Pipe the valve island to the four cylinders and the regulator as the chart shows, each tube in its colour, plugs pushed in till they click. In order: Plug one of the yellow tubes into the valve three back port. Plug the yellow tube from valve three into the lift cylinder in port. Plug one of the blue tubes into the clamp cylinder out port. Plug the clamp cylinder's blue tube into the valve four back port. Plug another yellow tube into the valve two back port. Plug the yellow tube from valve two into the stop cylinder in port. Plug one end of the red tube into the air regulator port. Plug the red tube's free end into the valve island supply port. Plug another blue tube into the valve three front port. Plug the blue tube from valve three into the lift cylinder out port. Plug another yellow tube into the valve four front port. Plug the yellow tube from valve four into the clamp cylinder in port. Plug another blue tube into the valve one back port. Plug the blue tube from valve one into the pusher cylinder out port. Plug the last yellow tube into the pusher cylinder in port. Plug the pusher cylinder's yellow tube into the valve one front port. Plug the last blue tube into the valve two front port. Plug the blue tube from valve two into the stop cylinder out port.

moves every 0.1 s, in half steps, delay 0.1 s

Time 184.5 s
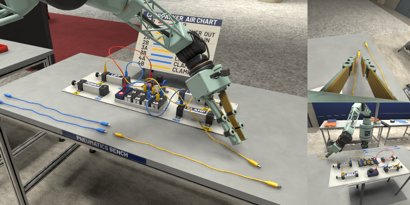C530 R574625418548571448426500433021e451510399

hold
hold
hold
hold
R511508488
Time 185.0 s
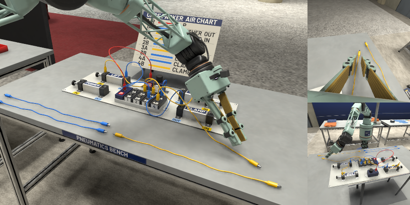C530 R574625419548571448426500432021e451510399

R524516474
R534524460
R535526459500500500500
R532526462
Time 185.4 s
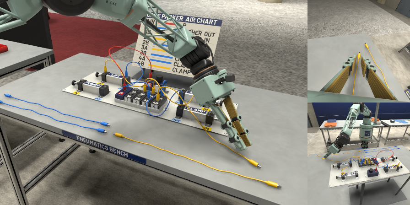C530 R579629413547571448426500433021e455514395

R528526469
R518524481
R509522490
R504512496
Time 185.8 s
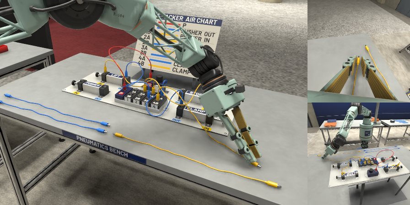C530 R585635407547571448426500433021e458519393

hold
R500500500500500500500
hold
hold
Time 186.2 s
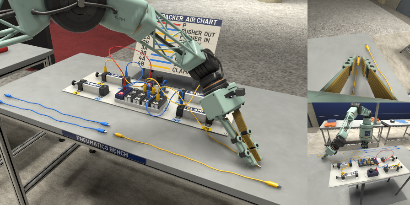C530 R585636406547571448426500433021e459519393

R500500500500500500490
R500500500500500500479
hold
hold
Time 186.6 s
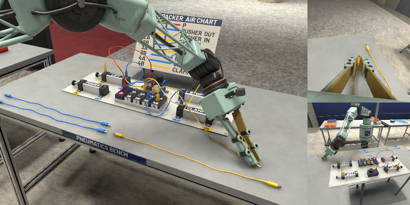C530 R585636406547571448426500433012e459519393

hold
hold
R499482504
R495462509
R489442515510504504500
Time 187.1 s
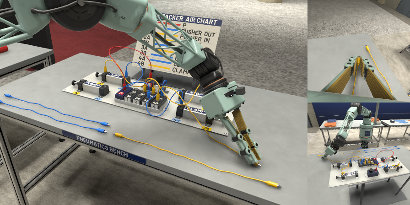C530 R584632407548570448426500433012e458516393

R488440516519508509500
R487442518527510514500
R487450520533512517500
R485458522535512518500
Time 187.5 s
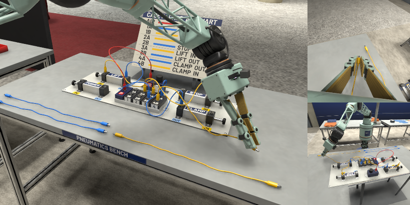C530 R582619411540582458422506438012e457504388

R485466525536510520500
R485470522538510518500
R485476522538512518500
R484480520538512518500
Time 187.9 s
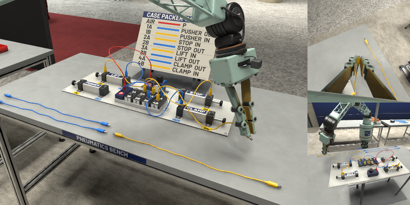C530 R578612416527593477416511447012e458496380

R484486520538510518500
R485486519539510517500
R485488519540512518500
R485492519539512520500
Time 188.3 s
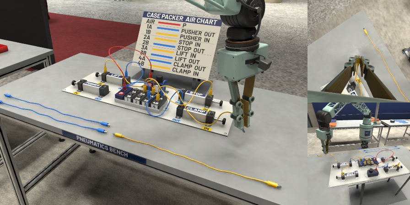C530 R575610421515599499410514458012e461491371

R485492519538510518500
R485492519539510517500
R485492519539510517500
R485496519540510518500
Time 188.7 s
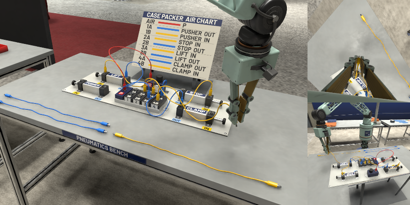C530 R571608425505597523406513469012e464488362

R485500522540510518500
R485502522539512517500
R485504525539512517500
R484506529539510517500
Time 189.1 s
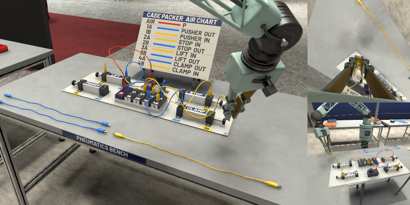C530 R568608430498588547402508480012e467488354

R486510530539510517500
R486518539536510517500
R491522546535510516500
R492530556524506509500
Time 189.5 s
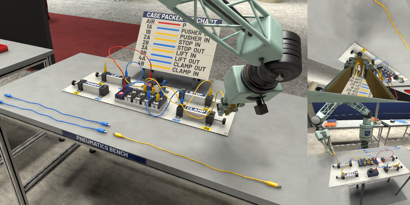C530 R565611438493574567401501489012e471494350

R493530561
R494526560
R496520551
R495512541
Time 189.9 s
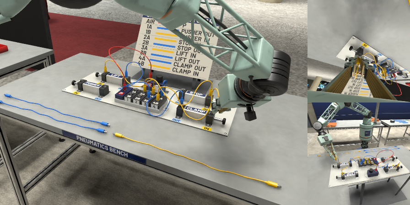C530 R564616450492570571401500489012e472502356

R496510534
R497508527
R499506521
R499504513
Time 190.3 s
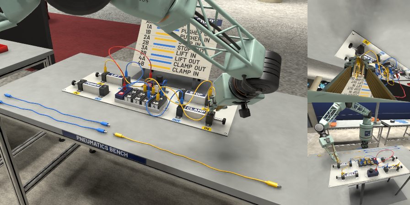C530 R563618457492570571401500489012e472504359

hold
hold
hold
hold
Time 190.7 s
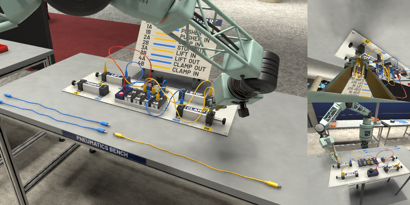C530 R563618457493570571401500490012e471504360

hold
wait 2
R500502500
R500504500
R500506500
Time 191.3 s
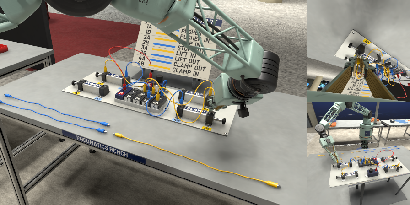C530 R563619457493570571401500489012e472505360

R500510500
R500512500
R499512501
R500512500
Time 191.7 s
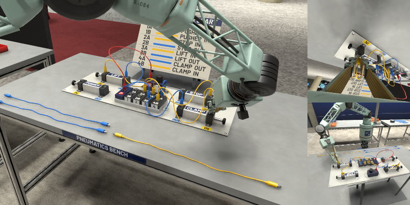C530 R563621457492570571401500489012e472506360

R500514500
R500518500
R500518500
R500520500
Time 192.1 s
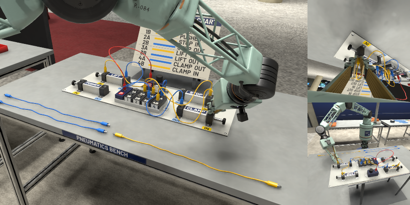C530 R563622457492569572401500489012e472507360

R500524500
R500524500
R500518500
hold
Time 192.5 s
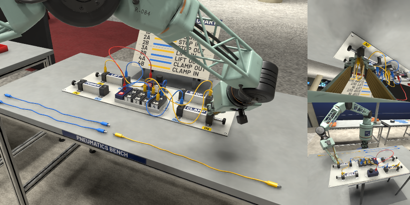C530 R563623457492569572401500489012e473508359

hold
R500506500
R500498500
R500496500
hold
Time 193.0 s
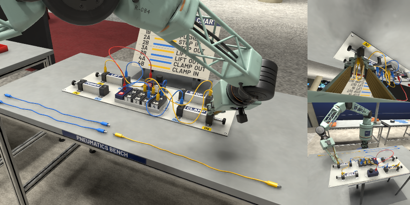C530 R563623457493570571401500489012e472507360

hold
R501498499500500500510
R501500499500500500509
hold
